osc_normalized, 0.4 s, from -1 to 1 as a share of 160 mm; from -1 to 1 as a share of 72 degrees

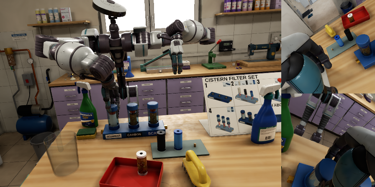R 670 10 160, 0 -2 -100, -98 21 -1, 49, tips 21 24 153, 30 95 154, 6 93 154. L 507 368 295, 0 -1 -100, -100 -2 0, 46, tips 21 -25 153, 30 -91 155, 6 -91 154. Base. Camera 1613 166 522, -95 0 -31, 2 100 -7

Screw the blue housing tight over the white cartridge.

[0.001, 0.003, 0.000, 0.001, 0.002, -0.359, 0.43, 0.002, 0.008, 0.000, 0.004, -0.014, -0.004, -0.002, -0.013, -0.001, 0.000, 0.000, 0.000, 0.000, 0.000, 0.000, 0.23, 0.000, 0.000, 0.000, 0.000, 0.000, 0.000, 0.000, 0.000, 0.000, 0.000, 0.000, 0.000]
